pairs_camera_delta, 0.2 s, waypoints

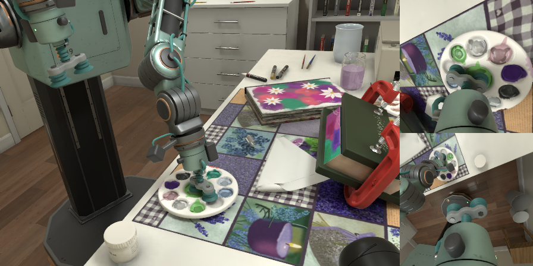R -202 -90 541, 21 84 50, -50 53 -68, 40. L 9 124 692, 26 94 20, -51 -4 86, 0. Camera 1206, -8 -87 -48

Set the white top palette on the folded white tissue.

R: position x=+1 y=+1 z=-1 rotation rx=+0.1 ry=+0.0 rz=+0.1 | L: position x=+1 y=+0 z=-1 rotation rx=-0.8 ry=+0.4 rz=-0.5
